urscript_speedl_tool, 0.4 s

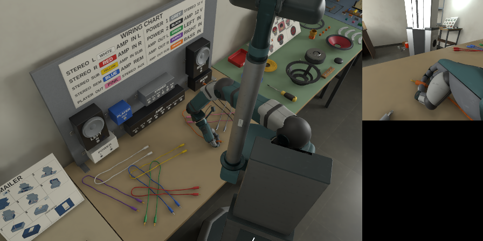R 200 1329 949, 65 76 -4, -6 0 -100, 0, tips 18 35 105, 19 57 107, 6 44 70. Base. Camera 1326, 0 77 64, 100 0 0

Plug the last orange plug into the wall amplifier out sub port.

speedl(in_tool([0.027, 0.000, -0.030, 0.00, 0.00, 0.00]), a=5)
rq_move(253)
set_thumb([-0.001, -0.005, 0.003])
set_index([-0.003, 0.005, 0.006])
set_middle([0.000, 0.000, -0.009])
set_base([0.000, 0.000, 0.000])
